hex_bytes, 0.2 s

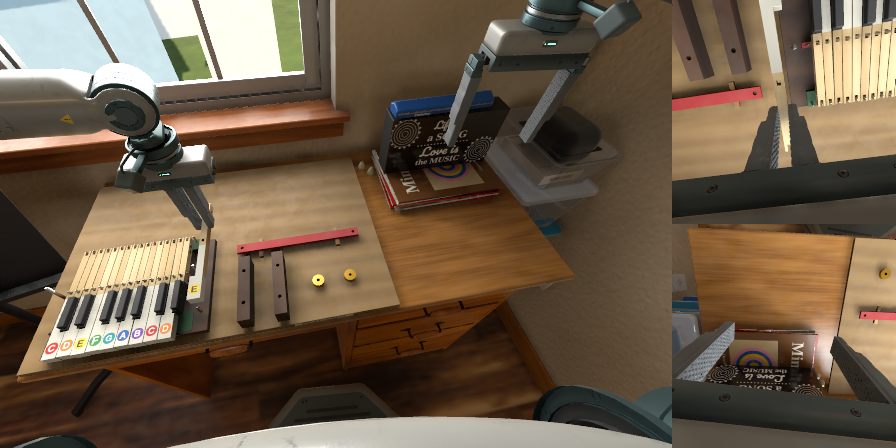R 269 295 421, 0 100 0, -100 0 -8, 128. L -270 451 351, 1 100 1, -98 1 -18, 12. Base. Camera 576, 0 79 61, 100 0 0

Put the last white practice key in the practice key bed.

8038047FD8008008000008E3930853800800800EED800800800
